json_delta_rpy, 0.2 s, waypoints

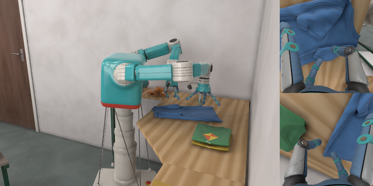R 488 -175 125, -1 -1 -100, 49 87 -1, 35, tips 0 -24 123, 97 0 108, 0 24 123, -96 0 108. L 320 10 112, 0 0 -100, -90 -43 0, 34, tips 0 24 123, 92 0 112, 0 -23 123, -97 0 108. Base. Camera 197 -1480 564, -6 96 -28, 100 6 0

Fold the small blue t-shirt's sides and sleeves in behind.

{"right": {"position": {"x": 29.7, "y": 2.4, "z": -15.2}, "rotation": {"roll": 0.0, "pitch": -0.2, "yaw": 8.0}, "thumb": {"thumb_x": 0.0, "thumb_y": -0.1, "thumb_z": 0.0}, "index": {"index_x": -0.1, "index_y": 0.0, "index_z": 0.1}, "middle": {"middle_x": 0.0, "middle_y": -0.3, "middle_z": 0.1}, "ring": {"ring_x": -0.1, "ring_y": 0.0, "ring_z": -0.1}}, "left": {"position": {"x": 5.1, "y": -17.3, "z": -13.4}, "rotation": {"roll": -0.5, "pitch": 0.0, "yaw": 5.8}, "thumb": {"thumb_x": 0.0, "thumb_y": 0.1, "thumb_z": 0.0}, "index": {"index_x": 3.1, "index_y": 0.0, "index_z": -3.1}, "ring": {"ring_x": -1.1, "ring_y": 0.0, "ring_z": -0.1}}, "base": {"forward": -0.1, "left": 0.0, "turn_left": 0.0}}
